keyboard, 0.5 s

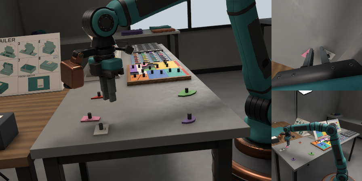R -105 255 785, 0 100 1, 68 1 -73, 22. Camera 331, -3 30 96, 100 9 0

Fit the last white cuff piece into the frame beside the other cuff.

> a15 f22 s57 q4
